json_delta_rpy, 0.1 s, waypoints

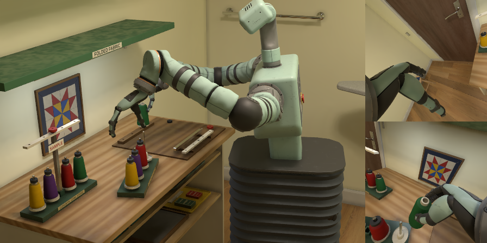R 554 -109 233, 12 48 -87, 97 -24 0, 32, tips 13 17 104, 18 62 105, 3 62 105. L 409 522 394, 0 0 -100, -71 -71 0, 81, tips 13 10 103, 18 -89 104, 3 -90 105. Base. Camera -64 1917 948, 21 -92 -34, -98 -21 -3

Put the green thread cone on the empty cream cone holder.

{"right": {"position": {"x": -9.5, "y": 42.1, "z": 4.1}, "rotation": {"roll": -0.3, "pitch": 0.1, "yaw": 6.4}, "grip": 0.22, "thumb": {"thumb_x": 0.9, "thumb_y": 12.6, "thumb_z": -2.8}, "index": {"index_x": -0.6, "index_y": -8.3, "index_z": -1.8}, "middle": {"middle_x": 0.2, "middle_y": -2.9, "middle_z": -0.7}}, "left": {"position": {"x": 0.0, "y": -0.6, "z": 0.3}, "rotation": {"roll": -0.1, "pitch": 0.3, "yaw": -0.1}}, "base": {"forward": -0.1, "left": 0.0, "turn_left": 0.0}}
